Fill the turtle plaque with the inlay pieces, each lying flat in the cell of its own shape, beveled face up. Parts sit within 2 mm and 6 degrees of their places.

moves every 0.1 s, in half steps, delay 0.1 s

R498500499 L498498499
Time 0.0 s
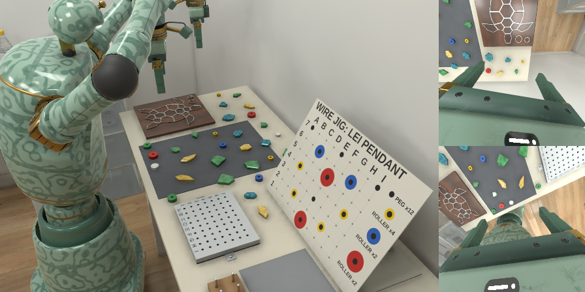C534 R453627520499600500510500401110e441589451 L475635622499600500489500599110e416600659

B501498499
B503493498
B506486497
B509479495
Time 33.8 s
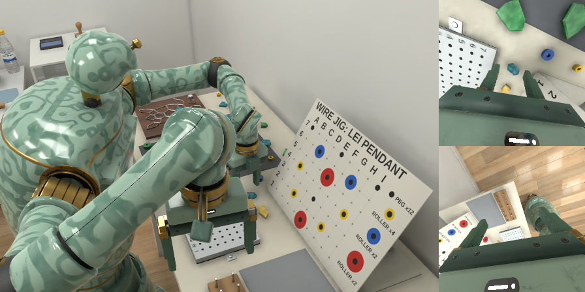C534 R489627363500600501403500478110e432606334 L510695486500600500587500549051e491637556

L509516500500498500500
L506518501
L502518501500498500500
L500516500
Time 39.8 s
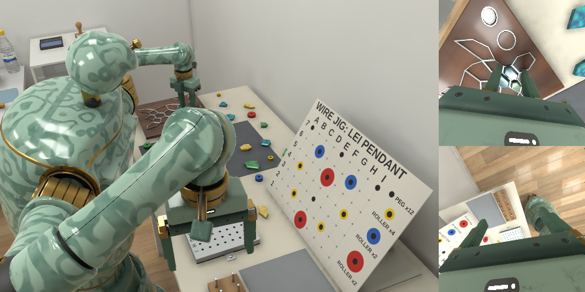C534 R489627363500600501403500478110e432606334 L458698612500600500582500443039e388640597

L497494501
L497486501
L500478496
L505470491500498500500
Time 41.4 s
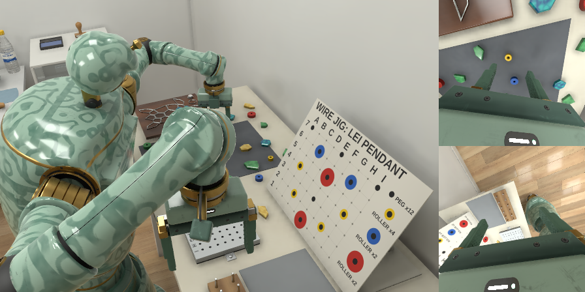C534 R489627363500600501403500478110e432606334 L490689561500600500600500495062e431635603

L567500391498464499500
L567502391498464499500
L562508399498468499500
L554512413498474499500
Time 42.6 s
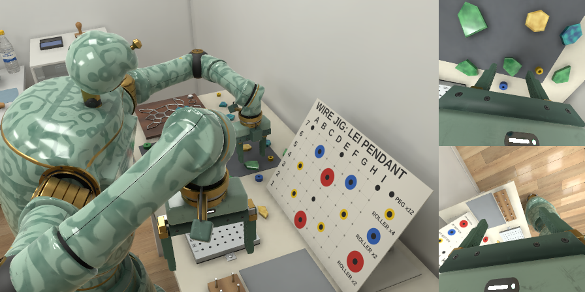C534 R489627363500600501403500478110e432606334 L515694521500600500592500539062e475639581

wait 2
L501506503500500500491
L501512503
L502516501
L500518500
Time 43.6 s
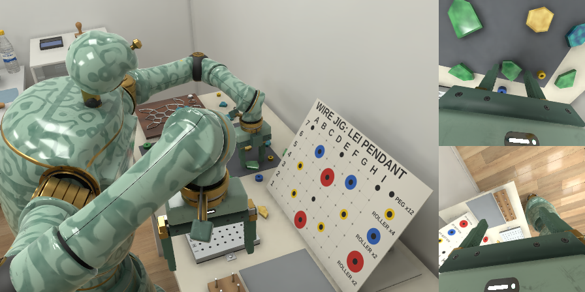C534 R489627363500600501403500478110e432606334 L515699521500600500592500538053e474642581

hold
L497500501500498500479
hold
L500500500500500500500
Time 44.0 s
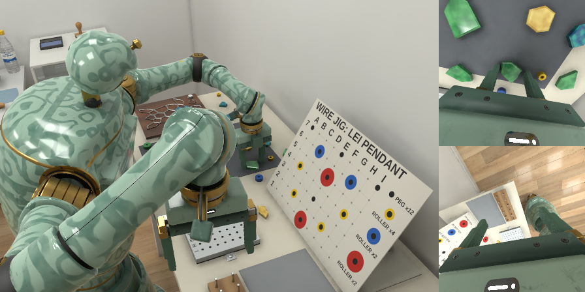C534 R489627363500600501403500478110e432606334 L515701521500600500592500539042e474642581

L500500500
L500498500
L498488499
L497476501
L494462506500502500500
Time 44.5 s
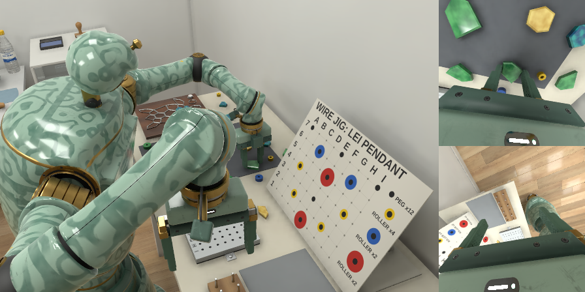C534 R489627363500600501403500478110e432606334 L515700521500600500592500539042e475642581

L488454514500504500500
L474458529500510500500
L460466546502518501500
L444480567502524501500
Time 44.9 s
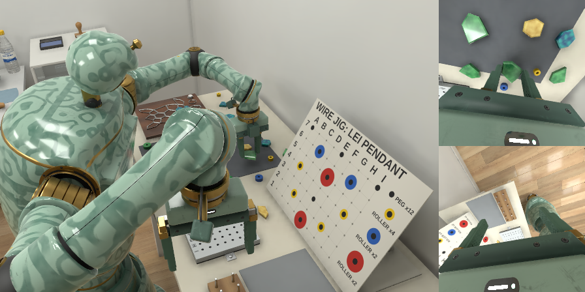C534 R489627363500600501403500478110e432606334 L513691524501600500594500535042e471638584

L433494582500528500500
L424500590500532500500
L420500592502534501500
L420502592502534501500
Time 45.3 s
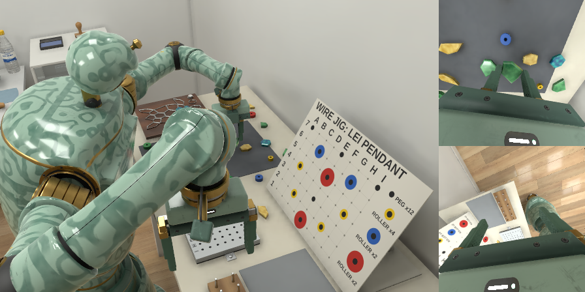C534 R489627363500600501403500478110e432606334 L499689541501600499599499515042e452637597

L422502593502534501500
L422500593502534501500
L423500592502532501500e367490503
L422500593502532501500e365496490
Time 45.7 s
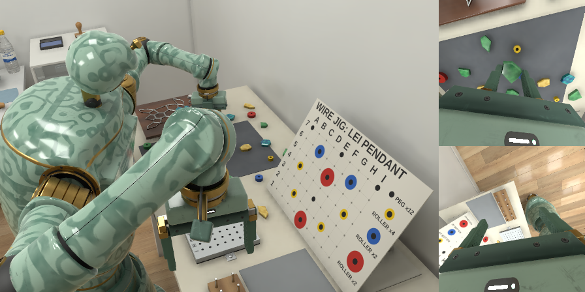C534 R489627363500600501403500478110e432606334 L481689561501600499599499489042e422634604

L422500593502534501500e369502479
L422502593502534501500e384508469
L425504591502532501500e396514464
L434508580502528501500e419518465
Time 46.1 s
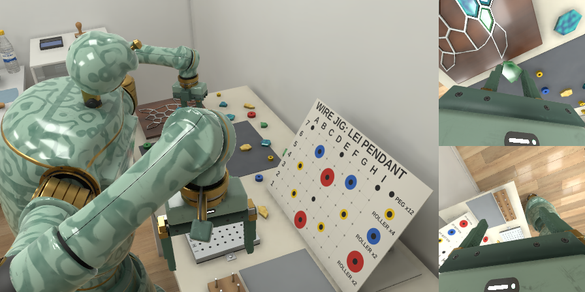C534 R489627363500600501403500478110e432606334 L466689578501600499595499468042e394634600

L445510568502524501500e439520470
L462512547503516499500
L477512528503510499500
L489508515
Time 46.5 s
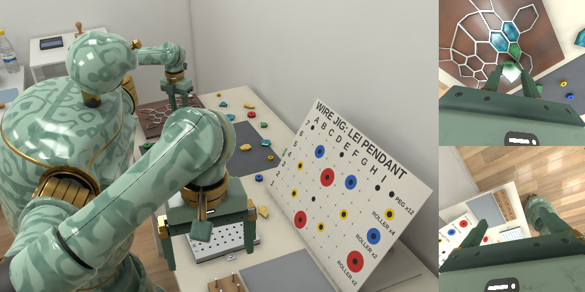C534 R489627363500600501403500478110e432606334 L453691594500600499587499450042e379639593

L495504504
hold
hold
hold
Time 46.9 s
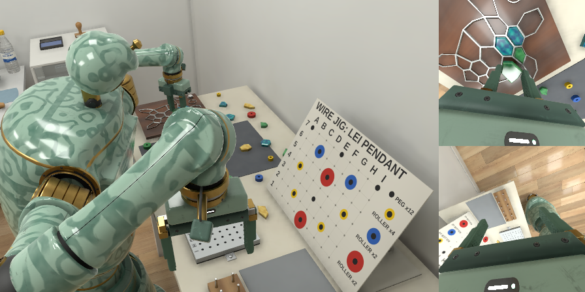C534 R489627363500600501403500478110e432606334 L451692597501600500585499447042e378639592

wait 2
L500504500
L501510503500498500500
L501512503
L500512500500498500500
L500512500
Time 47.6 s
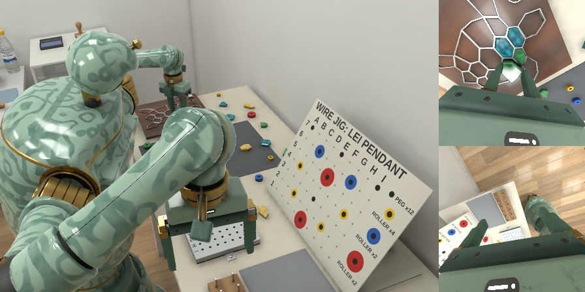C534 R489627363500600501403500478110e432606334 L451694597500600500585500448042e378640592

L500512500
L500508500
L498506499
hold
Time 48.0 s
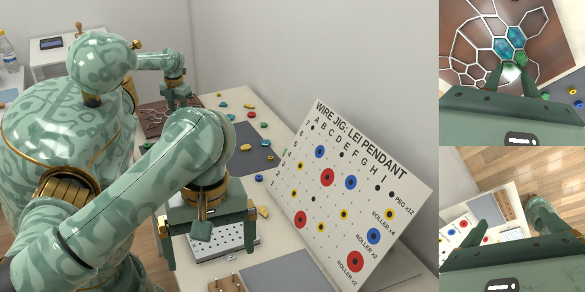C534 R489627363500600501403500478110e432606334 L451697597500600500586500449042e379641592

L500500500
hold
hold
L500500500500500500510
L500500500500500500506
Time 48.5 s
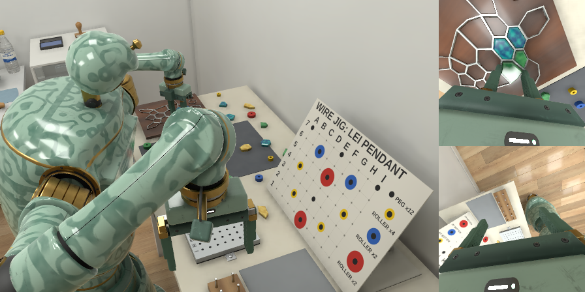C534 R489627363500600501403500478110e432606334 L451697597500600500586500449042e379641592

hold
hold
L498494499
L498488499e498500499
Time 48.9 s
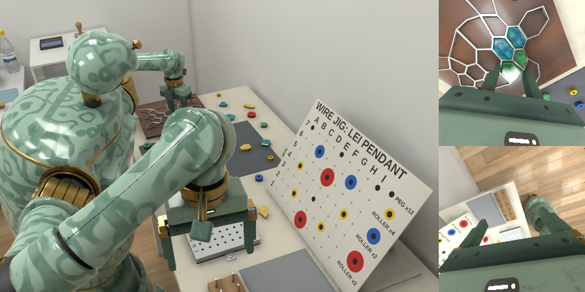C534 R489627363500600501403500478110e432606334 L451697597500600500586500449048e379641592

L502478501e503498502
L509470500500498500500
L525468500500496500514
L547474499500492500500
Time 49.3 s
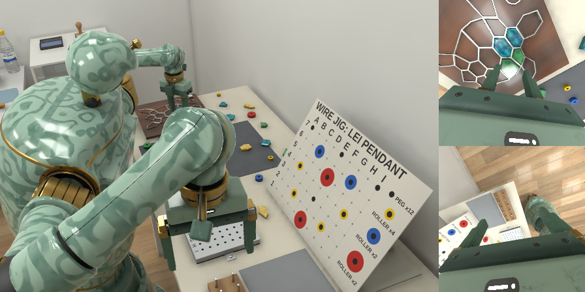C534 R489627363500600501403500478110e432606334 L452692597500600500586500449050e379639593

L572482499499488502500e574486535
L595492499499484502500e597490539
L612500497500480500500e611492535
L617504497501480498500e619496526
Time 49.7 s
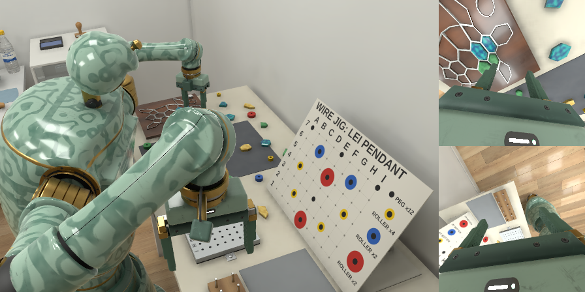C534 R489627363500600501403500478110e432606334 L470689597499600500591501459062e395636600

L609508498501482498500
L595512499499484497500
L572516499499488497500
L546518501501492498500
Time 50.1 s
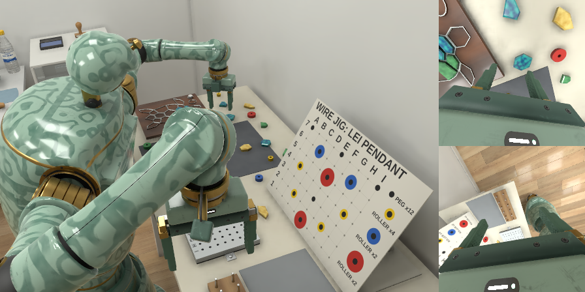C534 R489627363500600501403500478110e432606334 L491691596499600499595501470062e419635604

L522516501
L508512502501498498500
hold
L498502499
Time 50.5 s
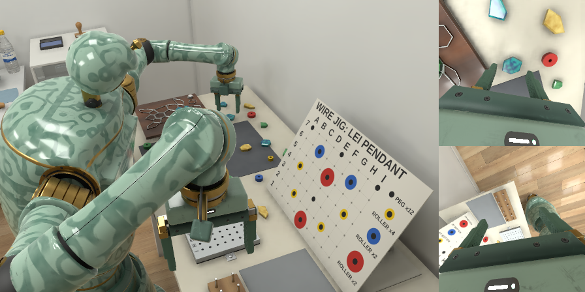C534 R489627363500600501403500478110e432606334 L497695597500600500597500474062e426635604

L498500499
hold
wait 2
L500506500500500500491
L500512500
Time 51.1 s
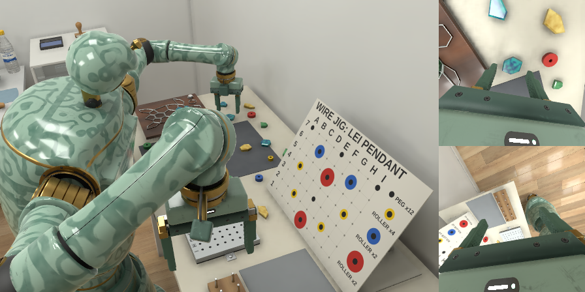C534 R489627363500600501403500478110e432606334 L497695597500600500597500474062e425635604

L500516500
L500518500
L498518499
L498516499
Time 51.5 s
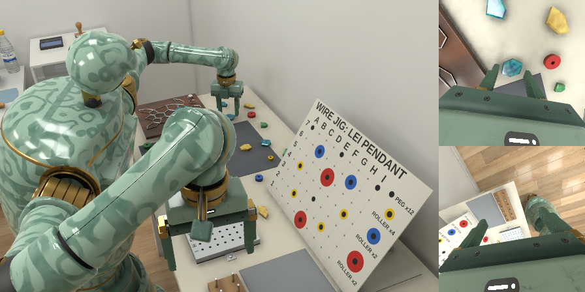C534 R489627363500600501403500478110e432606334 L497698597500600500597500474053e426636604

L500510500
L500506500
hold
L500500500500500500479
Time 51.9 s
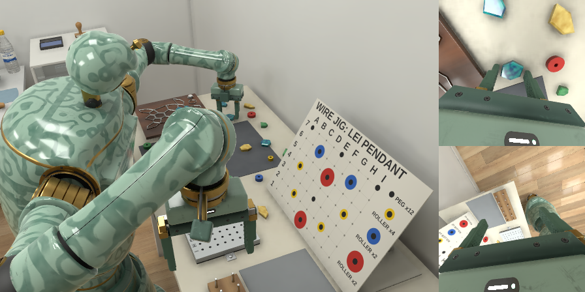C534 R489627363500600501403500478110e432606334 L497701597500600500597500474053e426636604

hold
hold
hold
hold
L497488501
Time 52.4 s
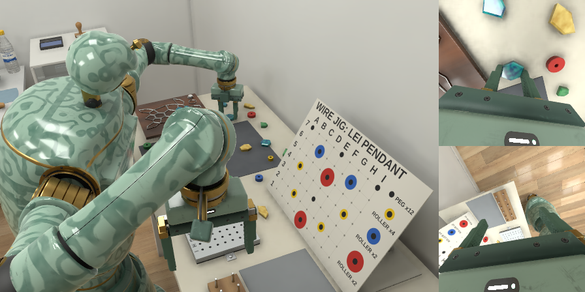C534 R489627363500600501403500478110e432606334 L497701597500600500597500474041e426636604

L497474501
L493460501501496498500
L485452503500488500500
L464454507499472502500
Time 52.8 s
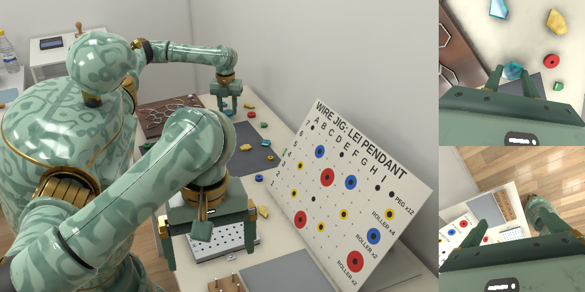C534 R489627363500600501403500478110e432606334 L496695597501600500597500476041e425635604

L442464509499456502500
L419482514500438500500e419502497
L401494517499422502500
L392500517497414501500
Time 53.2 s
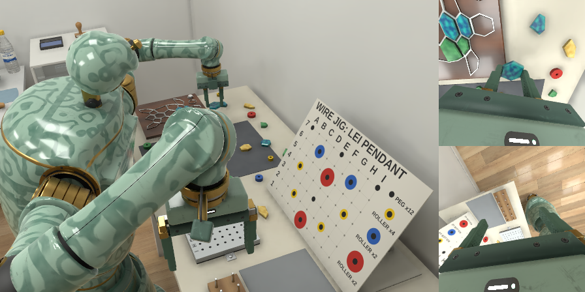C534 R489627363500600501403500478110e432606334 L482689599501600501599499515041e412635604

L387502516497412501500
L386502518497410501500e393486462
L391504518497412501500e399486454
L403508516499424502500e416484454
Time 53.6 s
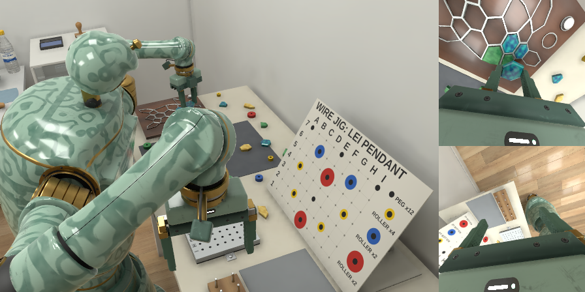C534 R489627363500600501403500478110e432606334 L458689603501600500568499573041e388632598

L420510512499438502500e434486458
L445512508499456502500e457490471
L467510506499472502500e473496482
L485508503e492500493
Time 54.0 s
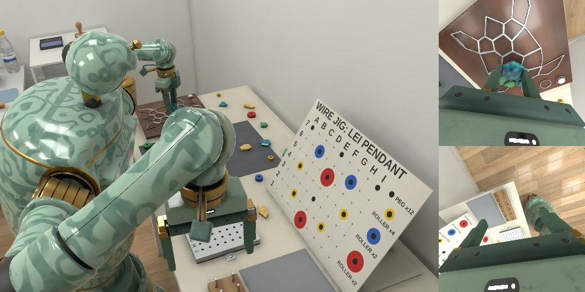C534 R488627363500600501403500478110e432606334 L443691605500600500533500594041e373630589

L495506502
L500502500500500500500
hold
hold
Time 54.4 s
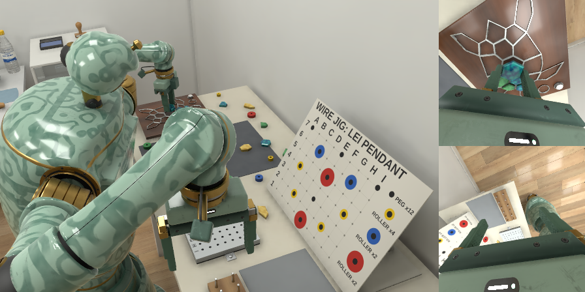C534 R489627363500600501403500478110e432606334 L442692605500600500530500595041e372630588

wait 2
L497504501
L497510501500498500500
L499512502
L500512500
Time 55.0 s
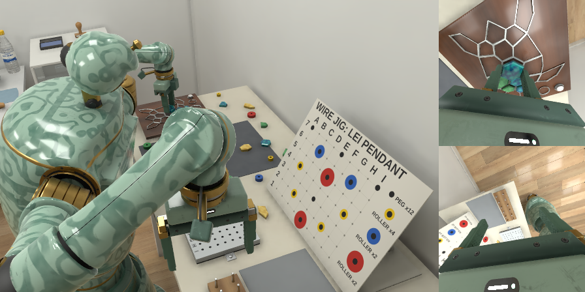C534 R489627363500600501403500478110e432606334 L441694605500600500529500596041e372630588

L500512500
L500512500
L500508500
L500506500
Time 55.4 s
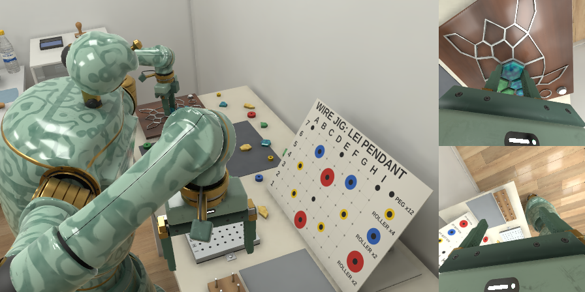C534 R489627363500600501403500478110e432606334 L442697605500600500529500596041e372631588

hold
hold
hold
L498498499500498500510
L498498499500498500506
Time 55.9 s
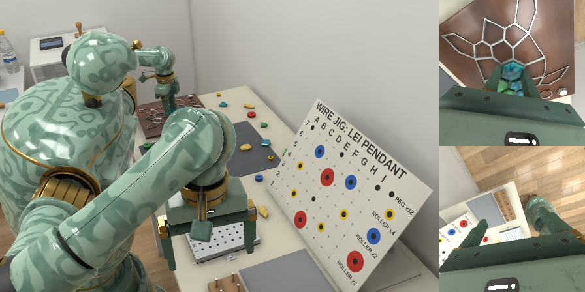C534 R489627363500600501403500478110e432606334 L442697605500600500529500596041e372631588

hold
hold
L499496502
L500488500
L502480497
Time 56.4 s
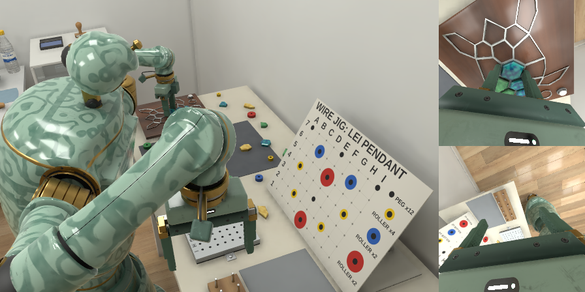C534 R489627363500600501403500478110e432606334 L442697606500600500528500596047e372631588

L505470491e500492500
L514468480500500500511
L529474461
L544484440498498499500
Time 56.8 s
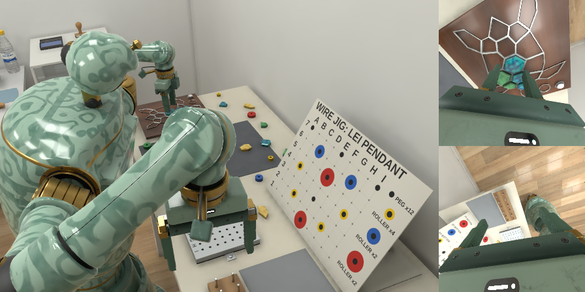C534 R489627363500600501403500478110e432606334 L443691603500600500528500596048e373629588

L557492420498496499500e551488531
L564496408e572492539
L567498402499496502500e590496544
L565500399497496501500e601502541
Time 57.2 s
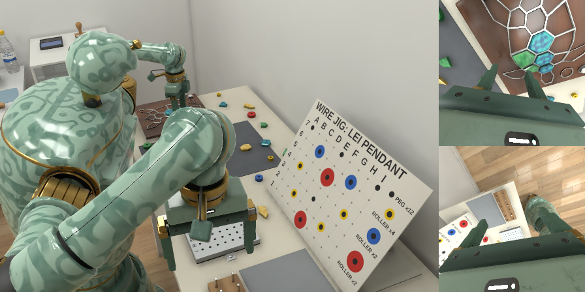C534 R489627363500600501403500478110e432606334 L454689590500600500526500596058e384625595

L564500396498496499500e613512536
L559500396498496499500e624526529
L554500393498496499500e634540519
L550498392498496499500
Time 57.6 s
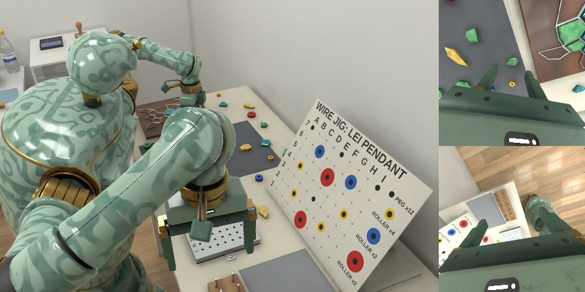C534 R489627363500600501403500478110e432606334 L470689565500600500523500597058e409628603

L546498390498496499500
L543500389498496499500
L542498386498496499500
L537500386498496499500
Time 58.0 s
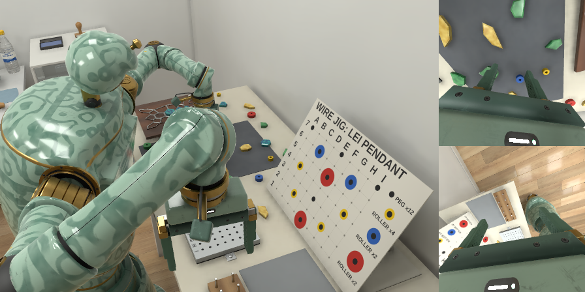C534 R489627363500600501403500478110e432606334 L481689540500600500520500598058e441639601

L533502385500496500500
L527508391500496500500
L524512405498496499500
L517516429
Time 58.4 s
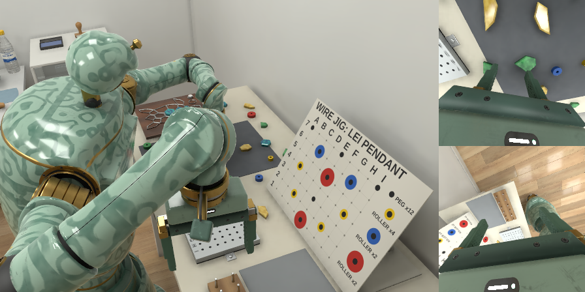C534 R489627363500600501403500478110e432606334 L488690518500600501518499598058e470645584

L511518456
L506516478497498501500
L502510492
L500506500
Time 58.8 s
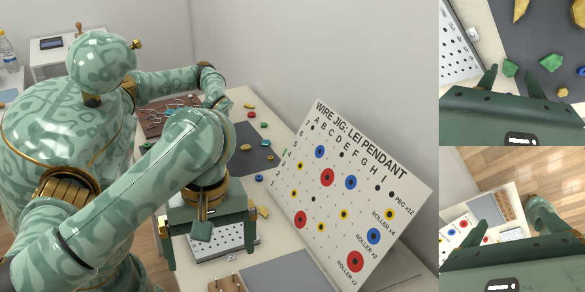C534 R489627363500600501403500478110e432606334 L492694504500600500516500599058e479648575

hold
hold
hold
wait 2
L498506499507500504491
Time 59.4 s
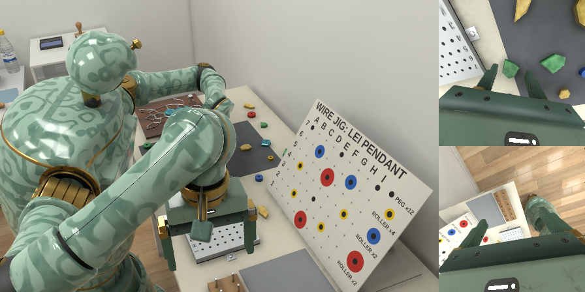C534 R489627363500600501403500478110e432606334 L492695504500600500516500599058e479649575

L501512498512500507500
L503514499512500507500
L500516500510500506500
L500516500
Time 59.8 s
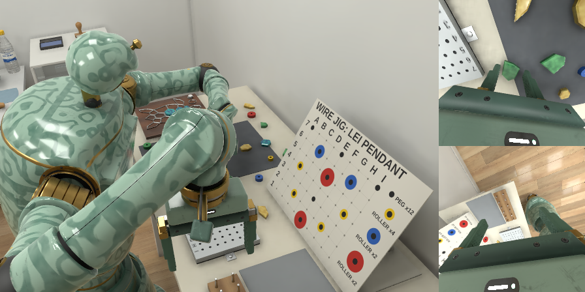C534 R489627363500600501403500478110e432606334 L492697504496600507516494599049e481648571

L500514500502500501500
L498510499
L498506499
L500504500
